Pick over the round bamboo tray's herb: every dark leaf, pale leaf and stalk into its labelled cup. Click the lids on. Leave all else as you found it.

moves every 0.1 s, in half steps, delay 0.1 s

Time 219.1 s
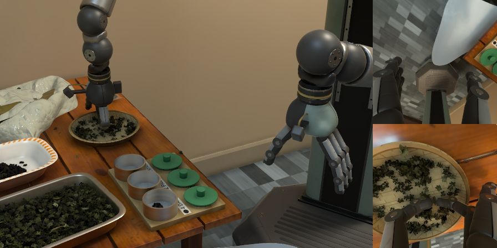C527 R439677593496599511469489594006t500487628i523597634m500511629r477597634e465546626 L554638475500600500415500553126t500576645i523426647m500426647r477426647e626611522

R504504501i500504497
Rt500499501
Rr500504496
Rt500498502i500504496
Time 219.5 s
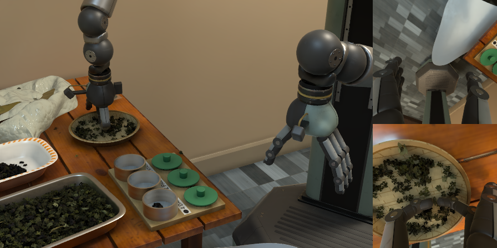C527 R440678593496599511469489595007t500488627i523599633m500512630r477597634e465546625 L554638475500600500415500553126t500576645i523426647m500426647r477426647e626611522

Ri500504497
Rt500498503
R503502503r500504497
R503504503t500497503
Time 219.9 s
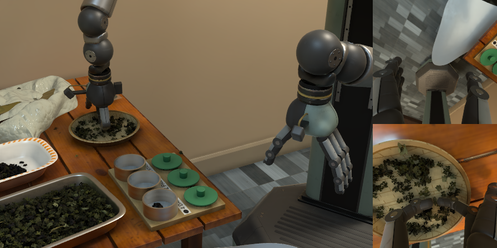C527 R440678593496599510469489595007t500487628i523602630m500512630r477597634e465546625 L554638475500600500415500553126t500576645i523426647m500426647r477426647e626611522

R503506503
Rr500504496
Rt500496504
Rr500504497
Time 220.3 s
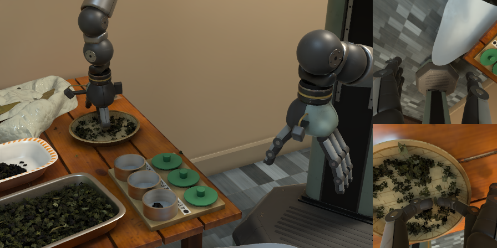C527 R440678593496599510469489595006t500488627i523603629m500512630r477600632e465546625 L554638475500600500415500553126t500576645i523426647m500426647r477426647e626611522

hold
Rt500501502m500497500
R507504504t500503502m500495500
hold
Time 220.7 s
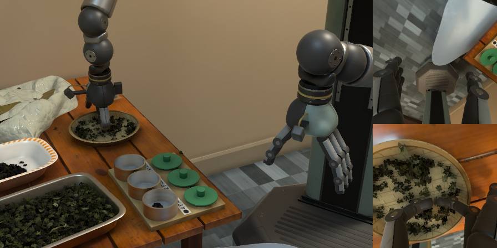C527 R440678593496599510469489595005t500488627i523603629m500511631r477603629e465546625 L554638475500600500415500553126t500576645i523426647m500426647r477426647e626611522

Rt500503502m500495500
Rt500499501i500499501m500497499r500499501
Rt500501500i500495504m500494497r500495505
Ri500494505m500493496r500494505
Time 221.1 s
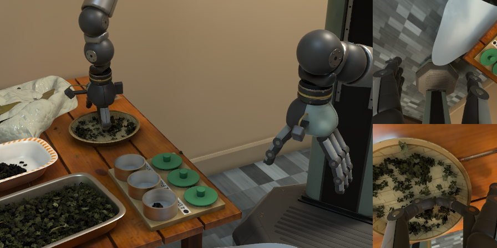C527 R440678593496599510469489595001t500490628i523602629m500509631r477603629e465546626 L554637475500600500415500553126t500576645i523426647m500426647r477426647e626611522

Ri500494505r500494505
Rt500502500i500494505r500494505
Ri500494505m500494497r500494505
Ri500493505r500493505
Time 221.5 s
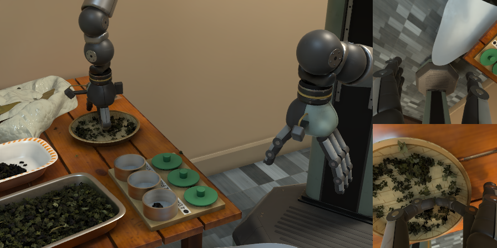C527 R440678593496599510469489595001t500490628i523595635m500509631r477596635e465546626 L554638475500600500415500553126t500576645i523426647m500426647r477426647e626611522

Rr500496503
hold
Ri500497502r500498501
Ri500497502r500499500
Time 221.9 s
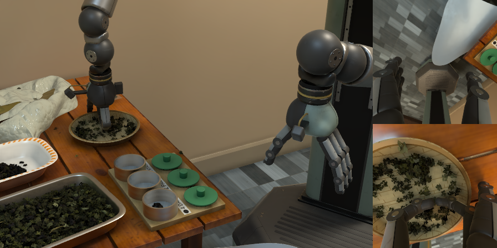C527 R440678593496599510469489595001t500490628i523589639m500509631r477591638e465546626 L554638475500600500415500553126t500576645i523426647m500426647r477426647e626611522

R503502503
R501500501r500498501
R501496501r500495503
R501488501
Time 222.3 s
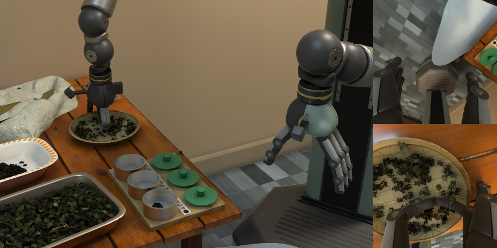C527 R440678593496599511469489594000t500490628i523587641m500508630r477589639e465546626 L554638475500600500415500553126t500576645i523426647m500426647r477426647e626611522

R503476500
R503460500m500497499r500497501
R503442500t500502499r500498501
R501438501r500498501
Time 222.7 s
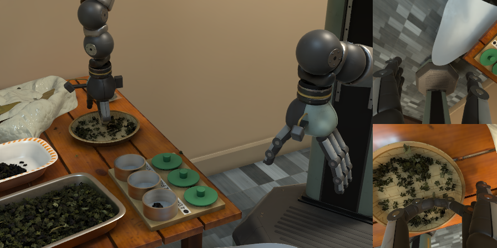C527 R440672593496599511469489594000t500490628i523587641m500505629r477584642e465543628 L554637475500600500415500553126t500576645i523426647m500426647r477426647e626611522

R500460500m500497498
hold
R501498499
Rt500501500i500501499m500499500r500501499
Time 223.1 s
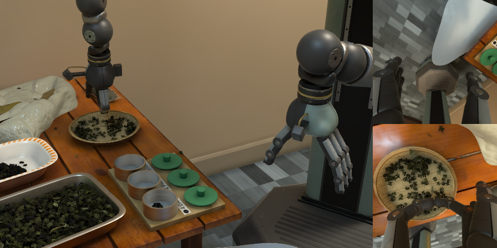C527 R440665593496599511469489594000t500491628i523587641m500505629r477583643e466539632 L554638475500600500415500553126t500576645i523426647m500426647r477426647e626611522

Ri500502498r500504498
Ri500503498r500506497
Rm500498499r500506497
R501510501497504500500i500503498m500499499r500505497
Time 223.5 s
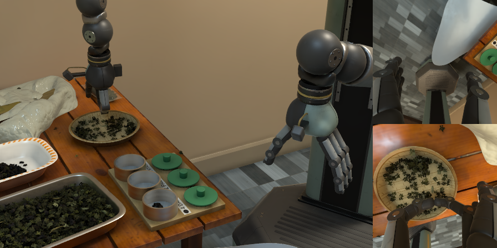C527 R440665593496599511469489594000t500490628i523589640m500505630r477587641e466539632 L554637475500600500415500553126t500576645i523426647m500426647r477426647e626611522

R501530501492514497500t500499500i500506495m500502500r500508495
R500544503492518497500t500497500i500511492m500505500r500511492
R500544503493514499500t500496501i500512491m500506501r500510492
R501534501496508499500r500507494
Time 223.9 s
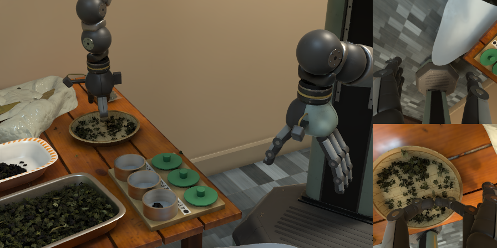C527 R440672593499600506478494597001t500489628i523597634m500508630r477597634e466542631 L554637475500600500415500553126t500576645i523426647m500426647r477426647e626611522

R504520501499504501500r500505496
R504510501
R504506501t500499500
R503506500500500500500
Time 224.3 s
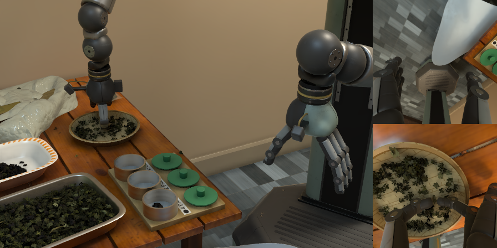C527 R440677593499600505481495598007t500487629i523602630m500512631r477602630e466544629 L554637475500600500415500553126t500576645i523426647m500426647r477426647e626611522

R503506500r500501499
R503504500
R503506503
R503506503
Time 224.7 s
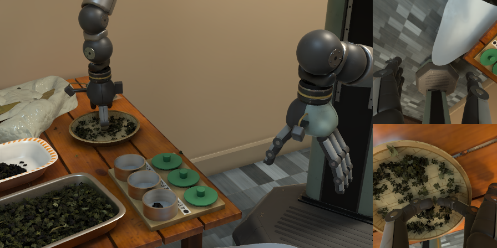C527 R441678593499600505481495598007t500487628i523602629m500512631r477601630e466545628 L554637475500600500415500553126t500576645i523426647m500426647r477426647e626611522

hold
Rt500499502
Rt500498502
Rt500498503
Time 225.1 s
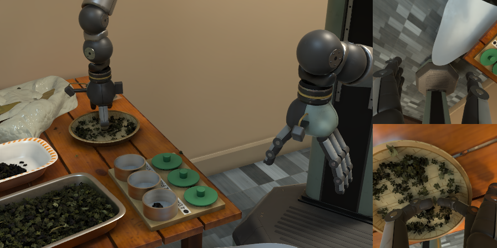C527 R441678593499600505481495598007t500487627i523602629m500512630r477601630e466545628 L554638475500600500415500553126t500576645i523426647m500426647r477426647e626611522

hold
R504502501
R504498501m500501501
Rt500497504
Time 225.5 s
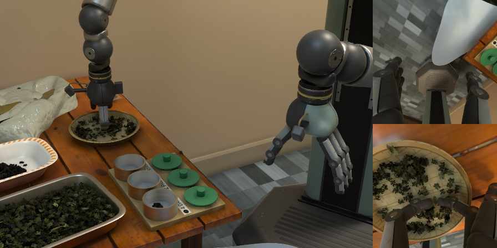C527 R441678593499600505481495598007t500487628i523602629m500512631r477601630e466545628 L554638475500600500415500553126t500576645i523426647m500426647r477426647e626611522

R506502500
R506504500
R506506500
Rm500500499
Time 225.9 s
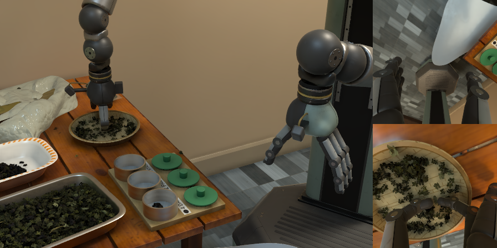C527 R441678593499600505481495598007t500488628i523602629m500512631r477601630e466545628 L554637475499600500415500553126t500576645i523426647m500426647r477426647e626611522

hold
R506506503t500496504
Rt500495504
Rt500498502m500499500
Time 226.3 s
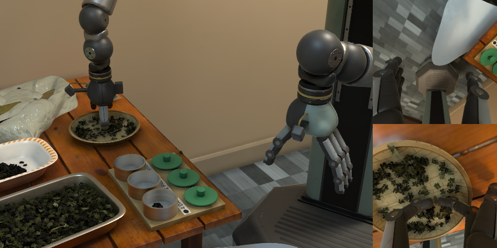C527 R441678593499600505481495598007t500488628i523602629m500512630r477601630e466545628 L554638475500600500415500553126t500576645i523426647m500426647r477426647e626611522

Rt500503501m500496500
hold
Rt500503501m500495500
R504504504t500503501m500496500
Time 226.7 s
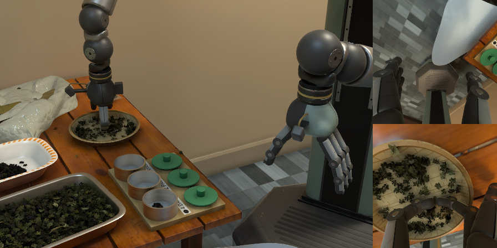C527 R441678592499600504481495598001t500490628i523602629m500509630r477601630e466545628 L554638475500600500415500553126t500576645i523426647m500426647r477426647e626611522

Rt500498501m500499500
Rt500501500i500499501m500496498r500499500
Rt500502499i500496503m500495497r500497503
Ri500494505r500495504
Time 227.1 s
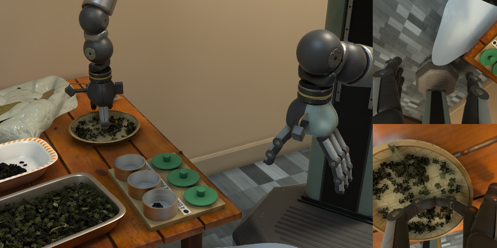C527 R441678593499600505481495598001t500490628i523602630m500508630r477600632e466545628 L554637475500600500415500553126t500576645i523426647m500426647r477426647e626611522

Ri500494505r500496503
Rt500502500i500494505
Ri500494504r500496503
Ri500497502r500495503
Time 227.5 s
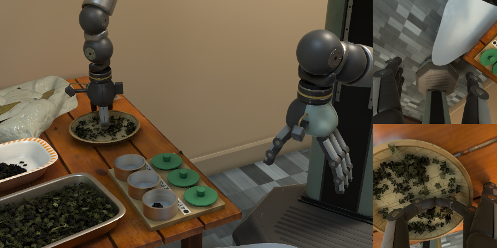C527 R441678593499600505481495598000t500490627i523595636m500508630r477595636e466545628 L554637475500600500415500553126t500576645i523426647m500426647r477426647e626611522

hold
Ri500497502r500497502
Rr500496503
hold
hold
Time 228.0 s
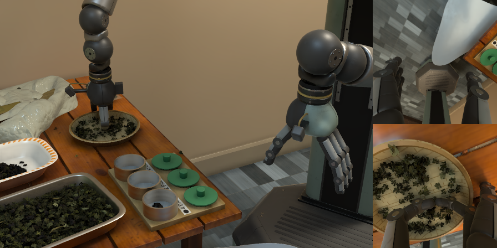C527 R441678593499600505481495598000t500490627i523591638m500508630r477590639e466545628 L554637475500600500415500553126t500576645i523426647m500426647r477426647e626611522

Ri500498501r500499500
R504502504
R504496504
R504488504i500497502r500497502
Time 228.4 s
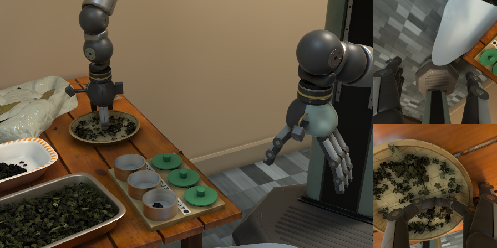C527 R441678593499600505481495598000t500490628i523589639m500508630r477589639e466545628 L554638475500600500415500553126t500576645i523426647m500426647r477426647e626611522

R503476500
R501460499r500498501
R503444500m500495498
R501440501
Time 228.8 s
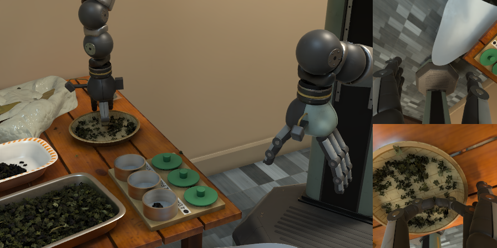C527 R441673593499600505481495598000t500490628i523587641m500508630r477586641e466543630 L554637475500600500415500553126t500576645i523426647m500426647r477426647e626611522

R503464500
hold
R500498500
hold
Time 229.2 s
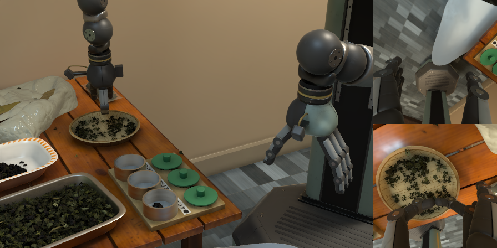C527 R441666593499600505481495598000t500490629i523586641m500508630r477586641e467538634 L554637475500600500415500553126t500576645i523426647m500426647r477426647e626611522

hold
hold
hold
R516494465501496501500
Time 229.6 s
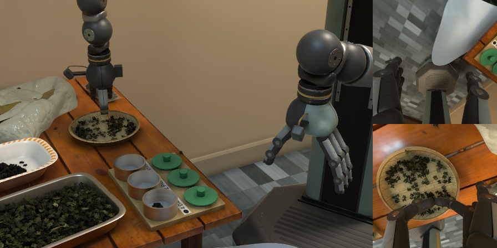C527 R441666593499600505481495598000t500490629i523586641m500508630r477586641e467538634 L554637475500600500415500553126t500576645i523426647m500426647r477426647e626611522

R532490427503490500500
R544486399503486500500
R548486383504484501500
R549490379506484503500e483532414
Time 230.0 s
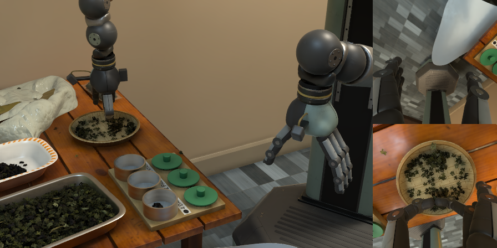C527 R447664580499600506474494596000t500490629i523586641m500508630r477586641e465542628 L554638475500600500415500553126t500576645i523426647m500426647r477426647e626611522

R552492376504484501500e486532399
R551496375504484501500e491532388
R549500379504486501500e501538384
R552500376504484501500e510536378
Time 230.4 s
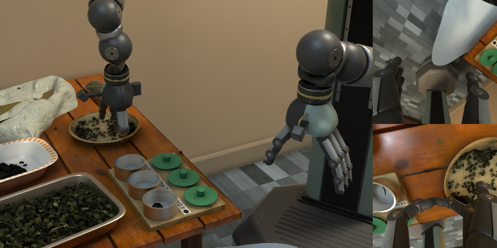C527 R457663553497599509463490593000t500490629i523586641m500508630r477586641e462549607 L554637475500600500415500553126t500576645i523426647m500426647r477426647e626611522

R552500376503484503500e518530376
R551504378503484503500
R548510383503486503500
R544514399503486503500
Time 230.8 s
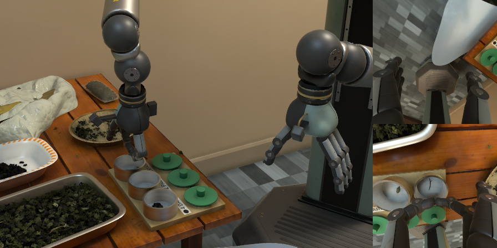C527 R468663527494599512453487587000t500490629i523586641m500508630r477586641e466555582 L554638475500600500415500553126t500576645i523426647m500426647r477426647e626611522

R532514427503490503500
R519506459
R507500487
R501498501
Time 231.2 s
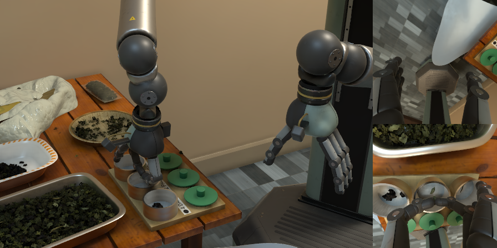C527 R475666510492599513447484583000t500490629i523586641m500508630r477586641e473559564 L554638475500600500415500553126t500576645i523426647m500426647r477426647e626611522

hold
Rm500496498
R501498501500498500500t500501499m500499499
Rt500499500m500501500
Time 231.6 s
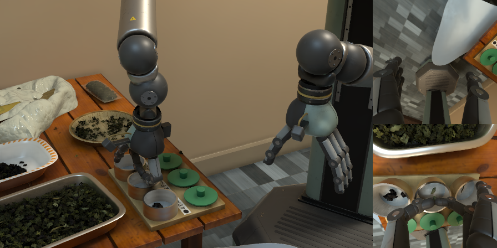C527 R475666510492599513447485584000t500490629i523586641m500508630r477586641e473559564 L554638475500600500415500553126t500576645i523426647m500426647r477426647e626611522

hold
Rt500498500m500501500
Rt500498500i500501499m500502500r500501499
R500496506t500495500i500508494m500506500r500508495
